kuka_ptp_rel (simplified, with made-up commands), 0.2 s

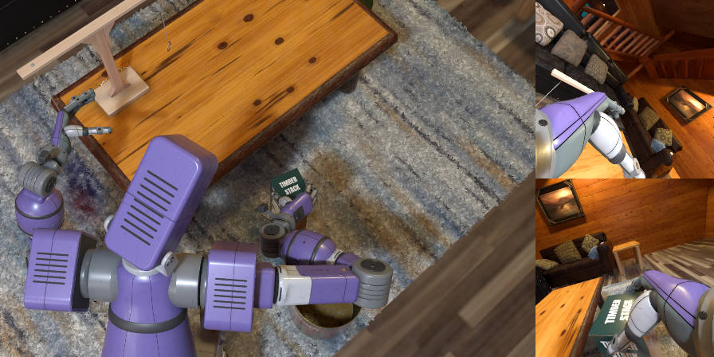R joints 64 82 -74 141 -18 -79 169, 452 -309 709, 72 26 -65, 39 -92 7, 82, tips 13 -2 125, 20 95 126, 3 95 126, -13 96 122. L joints 49 24 19 143 49 -68 86, 514 189 978, 52 -85 -9, -85 -53 1, 96, tips 15 12 123, 21 -106 124, 4 -106 125, -13 -107 122. Torso joints 234. Camera -223 -265 2392, 39 1 -92, 7 -100 2

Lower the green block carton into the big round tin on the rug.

R: PTP_REL {A1 -0.88, A2 1.04, A3 -0.49, A4 0.16, A5 -0.51, A6 0.17, A7 1.04}
R: GRIP(66.9)
L: PTP_REL {A1 0.00, A2 0.00, A3 0.00, A4 0.06, A5 -0.02, A6 -0.03, A7 0.04}
